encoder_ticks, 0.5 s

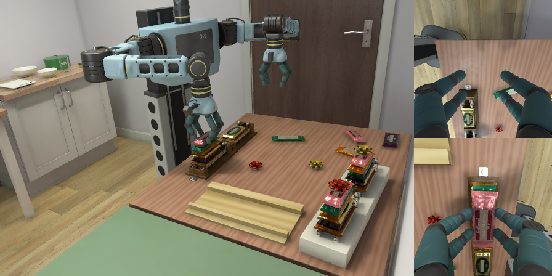R joints 98 65 -100 109 -87 87 28, 452 -284 110, -1 0 -100, -96 -27 1, 30, tips 19 -22 131, 19 25 131, -19 24 131, -19 -23 131. L joints 85 46 -74 118 -87 103 86, 403 140 170, 0 0 -100, 97 24 0, 53, tips 18 34 131, 19 -35 131, -19 -35 131, -19 34 131. Torso joints 642. Base. Camera 1193 -928 544, -69 60 -41, 68 72 -8
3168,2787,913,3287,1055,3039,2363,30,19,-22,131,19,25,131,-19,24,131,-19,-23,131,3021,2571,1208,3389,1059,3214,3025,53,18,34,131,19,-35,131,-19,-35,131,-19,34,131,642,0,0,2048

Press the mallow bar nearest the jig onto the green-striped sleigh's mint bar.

3158,2786,909,3286,1046,3026,2362,28,19,-23,131,19,26,131,-19,25,131,-19,-24,131,3021,2570,1208,3388,1059,3215,3024,53,19,34,131,19,-35,131,-19,-35,131,-19,35,131,642,0,0,2048
